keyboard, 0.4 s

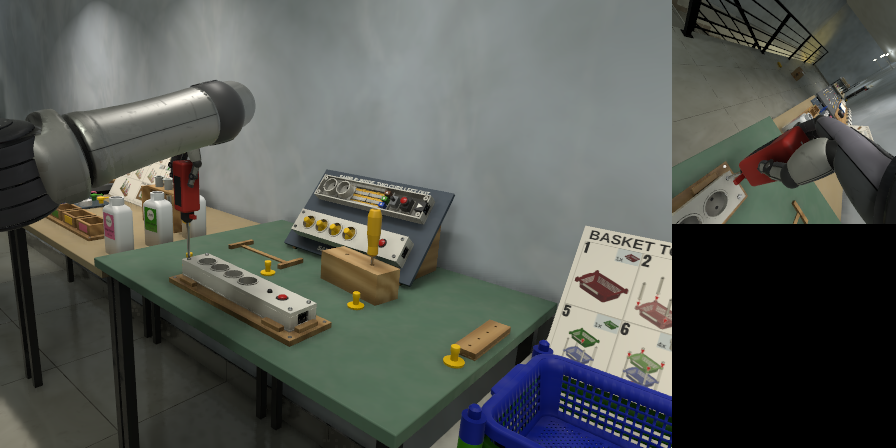R -310 196 1035, -6 100 -3, -88 -4 47, 34, tips 20 19 105, 16 67 106, 3 64 106, -11 61 102. Base. Camera 433, 1 26 97, 100 -5 0

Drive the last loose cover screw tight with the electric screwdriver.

> r4 x15 thumb -2 0 0 index 1 -1 0 ring 1 1 0
